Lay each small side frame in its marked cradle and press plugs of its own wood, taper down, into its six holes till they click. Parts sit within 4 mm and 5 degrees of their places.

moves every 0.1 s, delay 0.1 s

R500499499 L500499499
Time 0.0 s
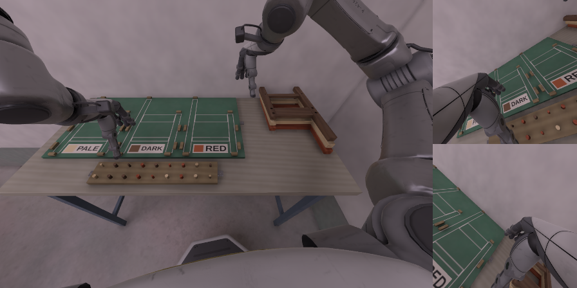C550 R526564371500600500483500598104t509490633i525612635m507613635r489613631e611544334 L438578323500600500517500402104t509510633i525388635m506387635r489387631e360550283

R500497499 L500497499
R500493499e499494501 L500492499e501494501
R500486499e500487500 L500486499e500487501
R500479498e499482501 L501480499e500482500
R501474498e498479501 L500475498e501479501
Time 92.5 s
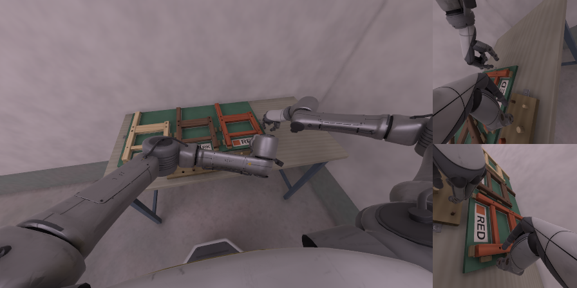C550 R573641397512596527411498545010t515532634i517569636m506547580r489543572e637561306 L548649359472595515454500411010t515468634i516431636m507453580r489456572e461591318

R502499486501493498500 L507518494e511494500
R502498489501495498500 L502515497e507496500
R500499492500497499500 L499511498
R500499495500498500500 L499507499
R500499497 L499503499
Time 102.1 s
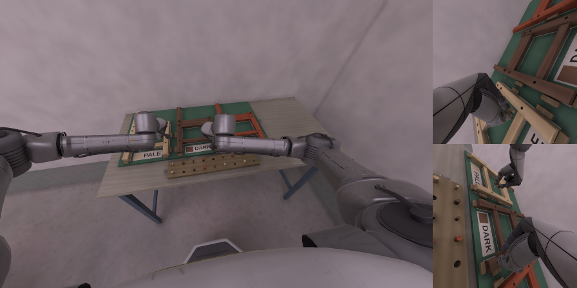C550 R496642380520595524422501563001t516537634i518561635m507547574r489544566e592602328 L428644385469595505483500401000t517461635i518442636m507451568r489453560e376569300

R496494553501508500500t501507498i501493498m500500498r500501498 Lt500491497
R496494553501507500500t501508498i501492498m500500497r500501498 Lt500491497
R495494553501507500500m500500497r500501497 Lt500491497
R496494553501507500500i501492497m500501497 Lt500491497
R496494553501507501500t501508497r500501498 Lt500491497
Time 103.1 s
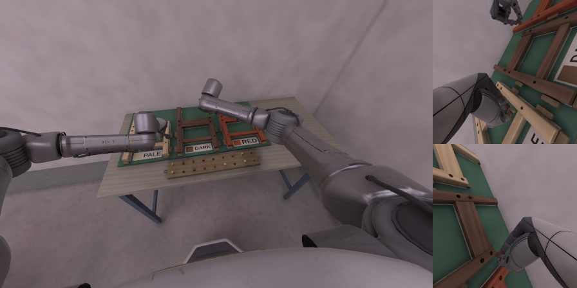C550 R492638435526595517442501581001t516538634i517561635m507549568r489546561e556586343 L429644385469595506483500401000t517461634i518442636m507451568r489453560e376568300

R500505510501501500500 Lt500491497
R501505503 Lt500491497
Rt501507498i501493498r500500499 Lt500491498
Rt501504499i501496499m500499501r500500501 Lt500491498
Rm500499503r500499502 Lt500490497
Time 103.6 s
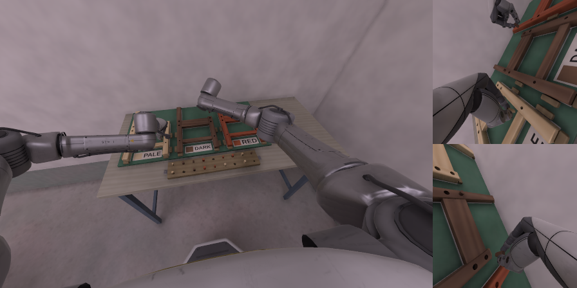C550 R491640438526595517442501582001t516538634i517561636m507549568r489546561e552585343 L428644385469595506483500401000t517461634i518442636m507451568r489453560e376568300

Rm500499504r500499503 Lt500490497
R502504498501500501500r500499503 L503501500t500491497
R502513497502500502500 L507504500502500500500t499491497
R503518497503500502500 L509506499t499491497
R502517498503500501500 L508506499502500499500t499491497
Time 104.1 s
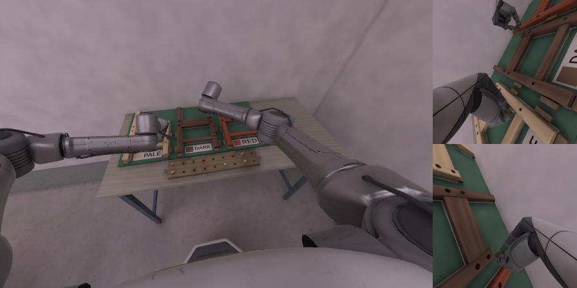C550 R492644438525595520442498582001t516537634i518561636m507548572r489545565e553589341 L431646385469595507483502402000t517461634i518442636m507451568r489453560e377571301

R502514498502500501500 L505505499t499491497
R501510498 L502506499501500500500t499491497
R501507498m500500501 L500506499t499491497
R501505500 L500506500t499491497
R501504500 L500504500t499491497
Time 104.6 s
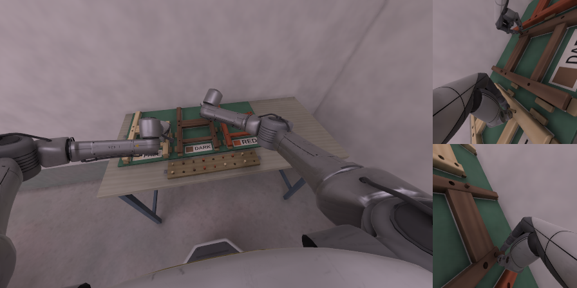C550 R492650438524595521442496582001t516537634i518561636m507547573r489545565e552592340 L431649385470595508483503402000t517461634i518442636m507451568r489453560e378573300

R501502499 L501502500t499491497
L501501499t499491497
Lt499491497
L500499499t499492498i501508497
Lt499495499i501505498m500500501r500501502
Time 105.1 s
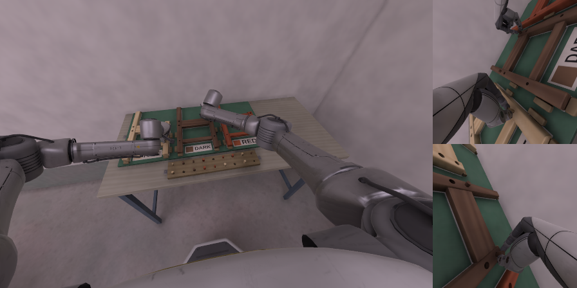C550 R492651439524595521442496582001t516538634i518561636m507548573r489545565e551592340 L432650386470595508483503402000t517461634i518442636m507451568r489453560e378575301

Lt499495499m500501503r500501503
R501500498t501507498i500492497 Lt499493498m500501503r500501503
R501501498t501509498i501490497m500500498r500500498 L501500499t500493498i501506498
R502502498500501500500t502511497i502489496m500500497r500501497 L501501499500499500500t500493498
R502502499500503500500t502512497i502488496m500500497 L500502499500497500500t500493498i501507498
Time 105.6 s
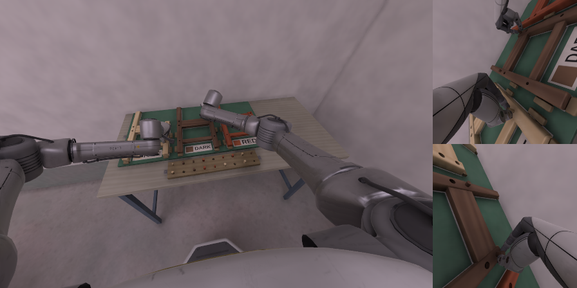C550 R492651438524595521443496582000t516538634i517561636m507548572r489545564e551592340 L431650386470595508483503402000t517461634i518442636m507452571r489455563e378575301

R501502499500508500500t502513496i502487495m500501497r500501498 L500502499500492500500t499493498
R500502499500514500500t502513496 L500501500500486500500t499492497i501508497r500500499
R500502499500518500500t502513496r500500499 L501501500500482500500t499491497i501510496m500500499e515507511
R501502500500520500500t502513496m500500499 L501501500500481500500t500489497i502511496m500499498r500499498
R501501499500516500500 L501501500500485501500t500488497i502512496
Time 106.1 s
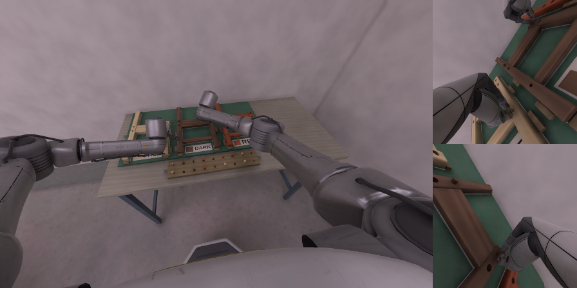C550 R492651439528595515464496593000t517538634i517560635m507549568r489546561e542592339 L431651386469595501507503400000t517460634i518442636m507452570r489454562e383577304

L501501499500492501500t500486495i502513495m500500498
R501501498 Lt500486495i502514494r500500499
Lt500487495m500500499
Lt500487496
Rt501506498i501494498 L501500500t500494498i501507498
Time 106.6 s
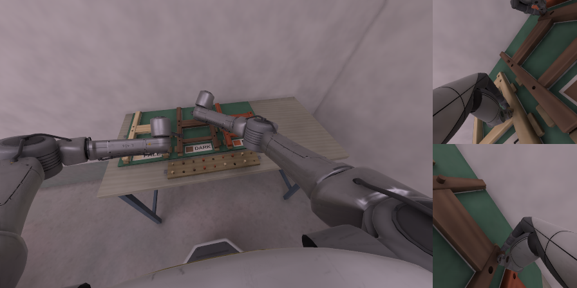C550 R492651439529595513471496595000t517538634i517560635m507549568r489546561e540592338 L431651386469595499514503401000t517459634i518442635m507452568r489454560e385578305

R502500498t500499500i500499500 L501499500t500500501i500500501
Ri500501500 Lt500501500
R502499499500501500500 Li500500499
R501498499t500499500i500501500 Lt500500499i500500499
Lt500501499i500498499
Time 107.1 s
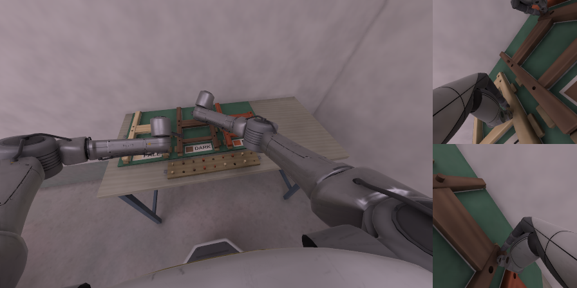C550 R492651438529595513471496596003t516536634i517562636m507549568r489546561e540592338 L431651386469595499514503401000t516462634i518442636m507452568r489454560e385578305

Rt499495500i499505500m500500501r500500501 Lt500503499i499488500m500500501r500500501
Ri499506500m500501504r500498505 Lt499507500i498481499m500501506r500502505
R501498498t499497500m500500505r500497507 L501498499i498486498m500503506r500501506
R502496498500499501500t500501500m499499505r500498507 L501496499500500499500t499503500i499497499m500503506r500501506
R502492498498499504500t500501500i500501500m499499504r500499505 L500492499500500495500t500499500m500502504r500501506
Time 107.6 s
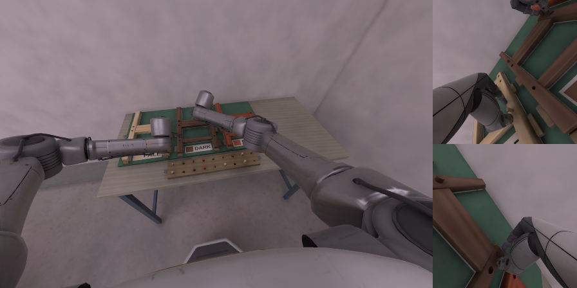C550 R492651438529595513471496596011t515531634i516568636m507549572r489544567e539592338 L431651386469595499514503401013t515469634i516427635m507454574r489455566e385578305

R504488499496498509500m500498505r500500503 L498488499500501490500i500504500m500500502
R504486497494498512500m500498504r500500502 L498487496500502487500m500500502
R506488494494498513500m500499504 L499489492501503486500m500499502
R506492490494497514500e525501502 L500493489501503486500i500501500e481496483
R507497488494497514500m500501502e525504501 L500497487500502486500m500499502
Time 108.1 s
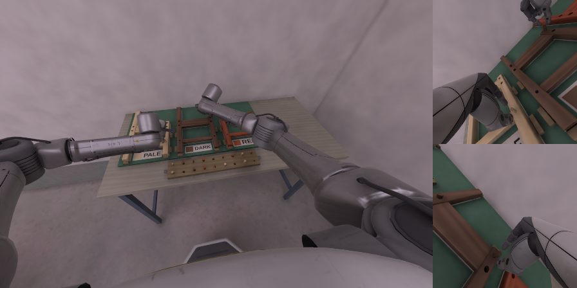C550 R493646437512599506468498595009t516532634i517569636m507546579r489543571e549592340 L431646384488599500511501401009t516468634i516430635m507455577r489456571e378576299

R505500491495498510500 L500500489500502489500
R503504494497499505500 L500504494m500499502
R501502498 L501503499
R501502499 L501502499
hold
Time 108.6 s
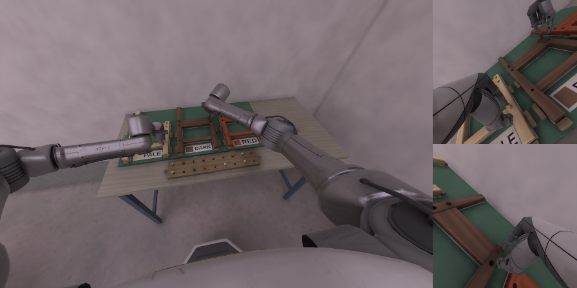C550 R494647434500600501466499594009t516532634i517569636m507547580r489543571e557594339 L432647381500600500509500400009t516468634i516431635m507454580r489456571e372576293

hold
hold
R502504498 L500503499
R502507498 L500506499
R503510498 L500508499
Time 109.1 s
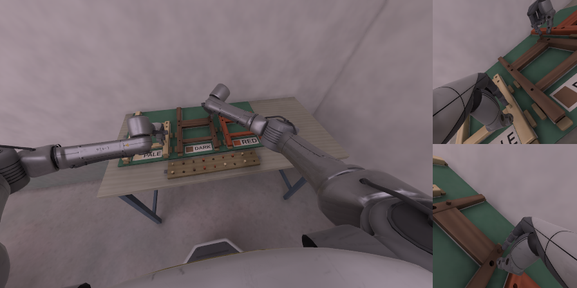C550 R494648434500600501466499594010t516532634i517569636m507547580r489543571e557594340 L431648381500600500509501400009t516468634i516431635m507454580r489456571e372577293

R504513499 L499510499
R504514499i499501500 L499512499i500499501
R504516499 L499514499
R505516499
Ri499503501 L499513498i499497501
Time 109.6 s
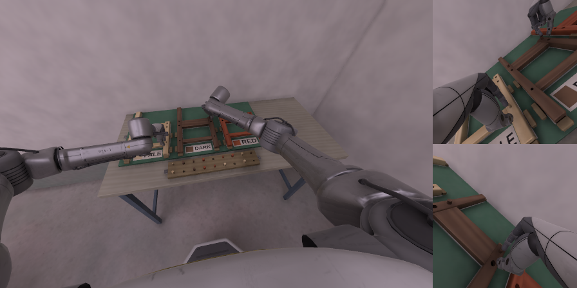C550 R493649436499600502465497594008t516532634i517566634m507547580r489543571e556595341 L431649383500600502509502400008t516468634i517433635m507453580r489456571e372579295

R505515499i498504501
Ri498505502 Li499495502
hold
Ri498506502 Li499495502
Ri498507502 Li499494502
Ri498507502 L500509499
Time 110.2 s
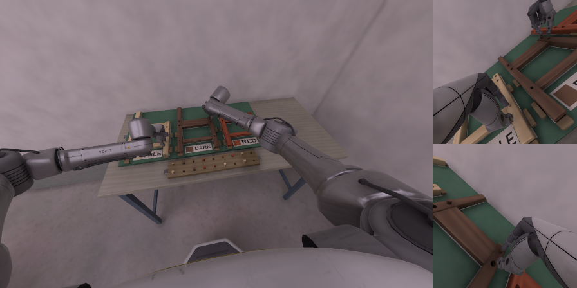C550 R493649436499600503465497594008t516532634i517566634m507547580r489543571e556595341 L431650383500600502509502400008t516468634i517433635m507453580r489456571e373579295

R506515500i498508502 L500507499
R507515501 L501505499i499493501
R507516500i498509503 L501504500
R504513499i498507502 L501502500
R503513498 L501500499i499493501
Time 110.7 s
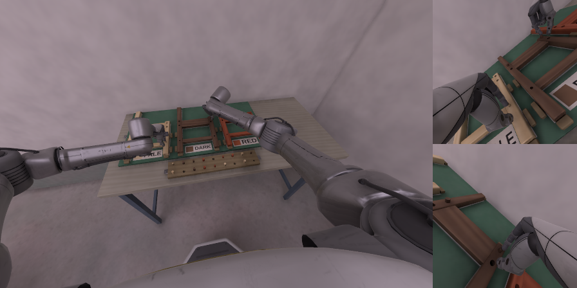C550 R494650436499600502466497594009t516532634i516568635m507547580r489543571e556595340 L431650382500600501509501400009t516468634i516431636m507453580r489456571e373579294

R503513497 L501499500
R504513496i498509502 L501497501
R504513496 L502496501i500498500
Li500503499
R504513497 Li500505499
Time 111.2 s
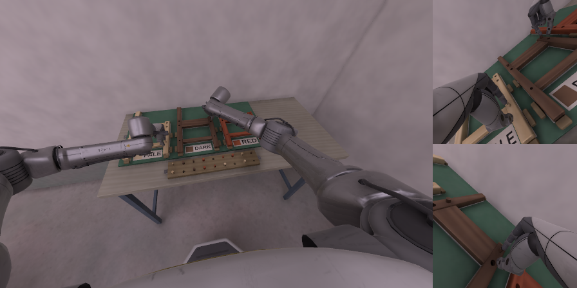C550 R494650436499600503466497594009t516532634i516569636m507547580r489543571e556596340 L431648382500600500509500400012t516468634i516426636m507453580r489456571e373578294

hold
Li500502500
Li500501500
hold
L501501502
Ri498507501
hold
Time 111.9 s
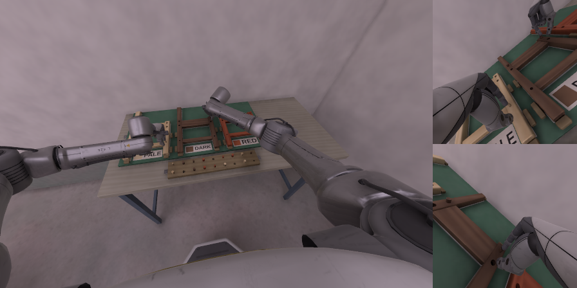C550 R494650436499600503466497594010t516532634i516569636m507547580r489543571e556596340 L431649382500600500509500400009t516468634i516431635m507453580r489456571e373578295

hold
R501500498 L505489499500501501500
R501489496498499498500i498507501 L512480496500503502500
R510483484500494497500 L527483491500507503500e506491510
R523482469503488496500i500497499 L542493483501510504500e514499515
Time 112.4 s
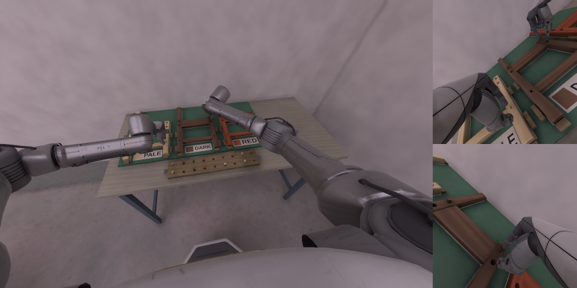C550 R494648434500600501465499594012t516532634i515574637m507547580r489543571e557595339 L433645381499600500508500400009t516468634i516431635m507453580r489456571e373576294

R534490458504485496500i501494499 L553498479502511506500e520505519
R538497456503485496500e562508483 L555500478501511506500
R539502455503485496500e560504481 L554502480501511506500
R538502456503484496500 L553504481501511506500
R538503455503484495500i500499500 L553503480501512506500
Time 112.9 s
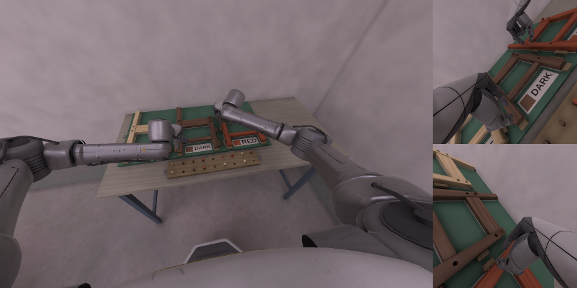C550 R511644413506599510442495581010t516532634i516570636m507547580r489543571e593600329 L460644371489599504487503401009t516468634i516431635m507453580r489456571e385579305

R538502455503484495500 L554502479501512505500
R539502454503484496500 L554502479501511505500e537507521
R539501454503484496500 L553503479501511506500e540505521
R539502455503484495500 L553502480501511506500e542504520
R537503455503484495500 L552503480501511505500e544504518
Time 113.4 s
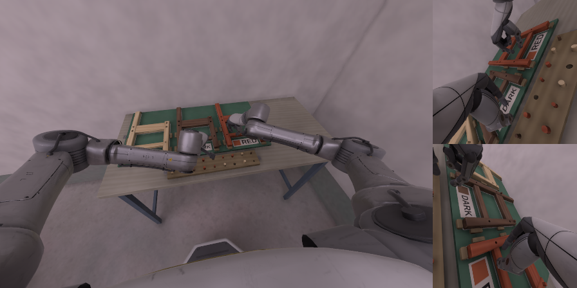C550 R531645391510597520421496561010t516532634i516569636m507547580r489543571e620595313 L488645361479597509466502406009t516468634i516431635m507453580r489456571e405583316

R536504456503485496500 L550505480501511505500
R534506459503486496500 L546507481501511505500
R527513468502488496500 L535514485501509504500
R518520478501491497500 L523519490501507502500
R509521488501495498500 L511520495
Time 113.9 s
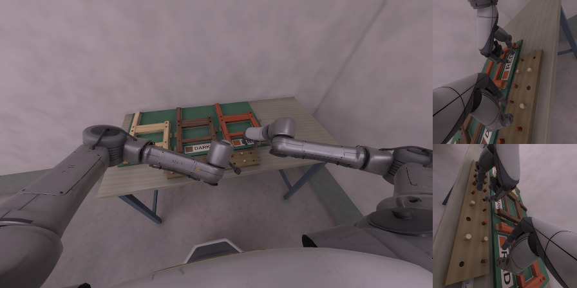C550 R547650372511595529408499540010t516532634i516569636m507547580r489543571e635586299 L510650353473595515450500414009t516468634i516431635m507453580r489456571e423587321

R503517494 L503516498e507507498
R500512498500499500500 L500512498500500500500
R499509498 L500509498
hold
R500501499 L499501499
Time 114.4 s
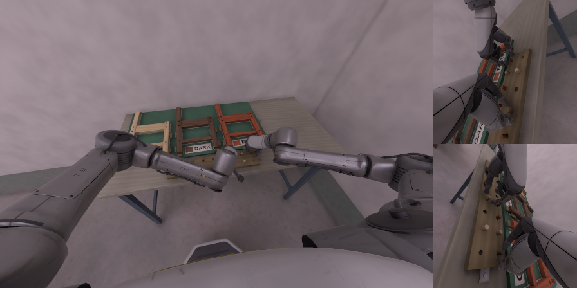C550 R549657370511595530407499537010t516532634i516569636m507547580r489543571e636589297 L513657352473595516448499415009t516468634i516431635m507453580r489456571e426590320

hold
hold
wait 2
L498499499
R498498498 L497498498
hold
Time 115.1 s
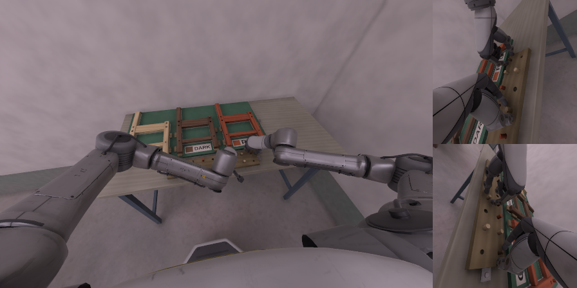C550 R549658370511595529407499537010t516532634i516569636m507547580r489543571e636589297 L512658352473595516448500415009t516468634i516431635m507453580r489456571e426590320

hold
hold
R499500500t500502500i500496500 L501500499t500498500i500503500
R498500500t501505500i501493500 L501500500t501496500i501505500
Ri501493500 L501500500i501505500
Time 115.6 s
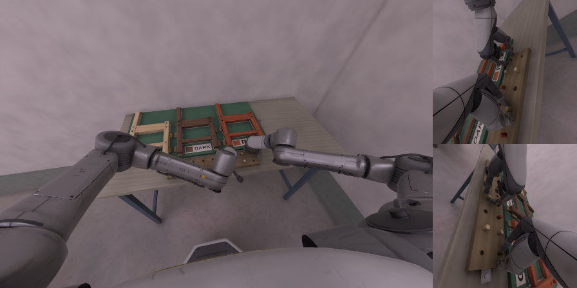C550 R549658370511595529407499537007t516533634i517567636m507547580r489543571e635590297 L512658351473595516448499415007t516467634i516432636m507453580r489456571e425590320

Rt501504500i501493499 Lt501496500i501505500
Rt501504500i501493499 Lt500497500i500505500
Rt501504500i501494500 Lt500497500i500505500
Rt500501500i500499500 Lt500499500i500503499
Rt501505498i501495497m500500498r500500499 Lt500494498i501506497m500500498r500500499
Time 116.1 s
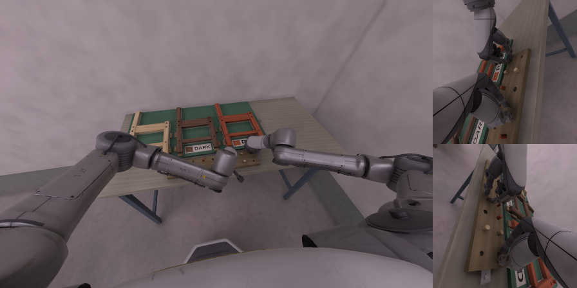C550 R548658370511595529407499537000t516538635i518559637m507547580r489543571e635590297 L513658352473595516448500415001t516463634i517438636m507453580r489456571e426590320

Rt500508497i501492496m500500496r500500497 Lt501491497i502508497m500500496r500500497
Rt501509497 Lt500491497
Rt501510498i502490497m500500497r500500497 Lt500492498m500500497r500500497
Rt501509498m500500497r500500497 Lt501492498i501508497m500500497r500500497
Rt501508498m500500497r500500497 Lt500492498m500500497r500500497
